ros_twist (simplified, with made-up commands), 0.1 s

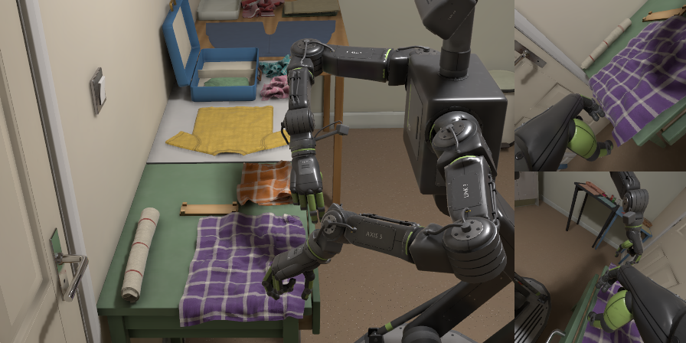R 328 70 896, -13 1 -99, 0 100 1, 45, tips 15 17 124, 24 77 125, 6 77 125, -10 40 66, -21 39 60. L 396 314 844, 1 1 -100, -99 15 -1, 45, tips 15 -17 124, 24 -77 126, 6 -77 125, -10 -40 66, -21 -39 60. Base. Camera 398 1498 1828, 4 -87 -50, -100 -3 -3

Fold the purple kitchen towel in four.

right_twist: {linear: {x: 0.000, y: 0.000, z: 0.000}, angular: {x: 0.00, y: 0.00, z: 0.00}}
right_gripper: {position: 0.045}
right_thumb: {thumb_x: 0.000, thumb_y: 0.000, thumb_z: 0.000}
right_index: {index_x: 0.000, index_y: 0.000, index_z: 0.000}
right_middle: {middle_x: 0.000, middle_y: 0.000, middle_z: 0.000}
right_ring: {ring_x: 0.000, ring_y: 0.000, ring_z: 0.000}
right_little: {little_x: 0.000, little_y: 0.000, little_z: 0.000}
left_twist: {linear: {x: 0.084, y: -0.069, z: 0.015}, angular: {x: 0.08, y: -0.07, z: -0.68}}
left_gripper: {position: 0.045}
left_thumb: {thumb_x: 0.000, thumb_y: 0.000, thumb_z: 0.000}
left_index: {index_x: 0.000, index_y: 0.000, index_z: 0.000}
left_middle: {middle_x: 0.000, middle_y: 0.000, middle_z: 0.000}
left_ring: {ring_x: 0.000, ring_y: 0.000, ring_z: 0.000}
left_little: {little_x: 0.000, little_y: 0.000, little_z: 0.000}
cmd_vel: {linear: {x: 0.000, y: 0.000}, angular: {z: 0.00}}
